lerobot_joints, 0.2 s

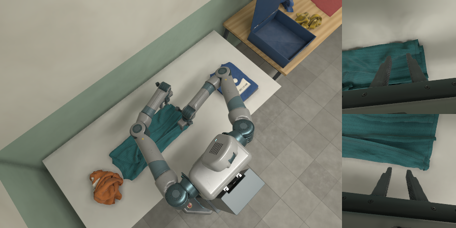R joints 70 39 -97 137 65 -83 98, 384 -130 911, 0 9 -100, 0 -100 -9, 40. L joints 74 -6 -88 66 72 -91 73, 611 -131 912, 0 9 -100, 0 -100 -9, 40. Torso joints 802. Base. Camera 104 245 2425, 26 -23 -94, -68 -74 -1
{"right_j1.pos": 70.3, "right_j2.pos": 39.4, "right_j3.pos": -96.6, "right_j4.pos": 136.6, "right_j5.pos": 64.8, "right_j6.pos": -83.4, "right_j7.pos": 98.3, "right_grip.pos": 31, "left_j1.pos": 73.9, "left_j2.pos": -6.3, "left_j3.pos": -88.4, "left_j4.pos": 66.1, "left_j5.pos": 72.3, "left_j6.pos": -91.3, "left_j7.pos": 72.6, "left_grip.pos": 32, "t1.pos": 802.0, "forward.pos": 0.0, "left.pos": 0.0, "turn_left.pos": 0.0}

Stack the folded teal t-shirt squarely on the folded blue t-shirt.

{"right_j1.pos": 70.3, "right_j2.pos": 38.9, "right_j3.pos": -96.6, "right_j4.pos": 136.6, "right_j5.pos": 64.9, "right_j6.pos": -83.7, "right_j7.pos": 98.7, "right_grip.pos": 31, "left_j1.pos": 73.9, "left_j2.pos": -5.8, "left_j3.pos": -88.3, "left_j4.pos": 66.7, "left_j5.pos": 72.3, "left_j6.pos": -91.3, "left_j7.pos": 72.8, "left_grip.pos": 32, "t1.pos": 802.0, "forward.pos": 6.4, "left.pos": -43.5, "turn_left.pos": 0.1}
